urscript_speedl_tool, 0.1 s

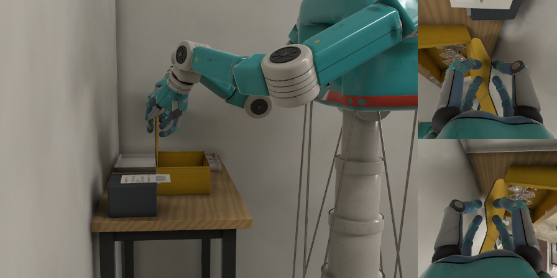R -155 185 1492, -37 81 -46, 71 -7 -70, 30, tips 0 -21 123, 22 0 123, 0 22 123, -22 0 123. L -129 182 1231, -45 81 38, -57 8 -82, 30, tips 0 21 123, 22 0 123, 0 -22 123, -22 0 123. Base. Camera 368, 0 17 99, 100 -1 0

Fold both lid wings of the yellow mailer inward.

speedl(in_tool([0.003, -0.001, 0.003, 0.00, 0.00, 0.00]), a=5) # right
rq_move(213) # right
set_thumb([0.000, 0.018, 0.000]) # right
set_index([-0.014, 0.000, 0.001]) # right
set_middle([0.000, -0.018, 0.001]) # right
set_ring([0.015, 0.000, 0.001]) # right
speedl(in_tool([0.001, -0.007, 0.009, 0.00, 0.00, 0.00]), a=5) # left
rq_move(212) # left
set_thumb([0.000, -0.018, 0.000]) # left
set_index([-0.014, 0.000, 0.001]) # left
set_middle([0.000, 0.015, 0.001]) # left
set_ring([0.014, 0.000, 0.001]) # left
set_base([0.000, 0.000, 0.00])
